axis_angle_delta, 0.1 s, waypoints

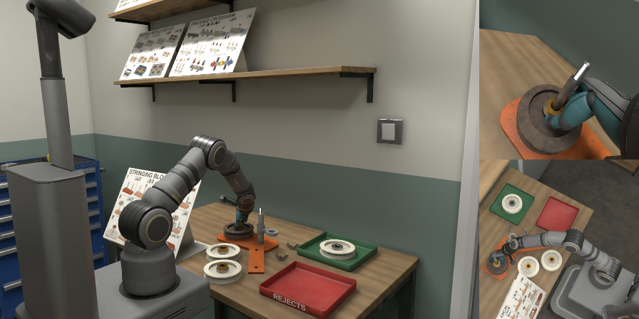R 595 197 52, -10 33 -94, 94 33 2, 19, tips 13 16 105, 12 60 105, 6 36 56. Base. Camera -412 -765 574, 71 68 -18, 68 -73 -2

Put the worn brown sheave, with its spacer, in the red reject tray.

position: 0.0 0.0 1.1; rotation: 0.79 -0.60 0.13 0.3; gripper: 0.6; thumb: 0.0 1.4 -0.3; index: 0.3 -1.7 -0.5; middle: 0.0 0.0 -0.2
base: 0.0 0.0 0.0
